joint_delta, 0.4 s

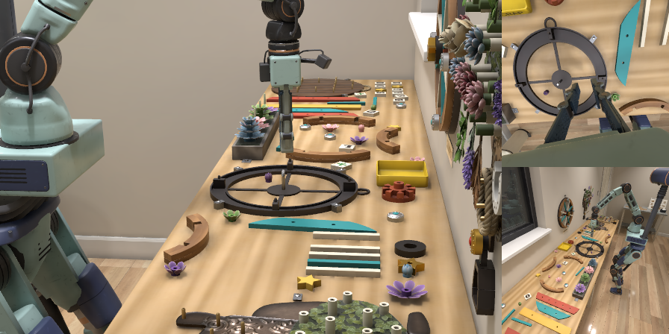R joints -16 32 15 101 -11 47 27, 473 233 944, 1 0 -100, 17 -99 0, 29. Torso joints 373. Base. Camera 645 -1358 1368, -15 95 -29, 99 15 -3

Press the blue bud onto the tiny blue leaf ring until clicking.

R634536527460476505240500 B500500500
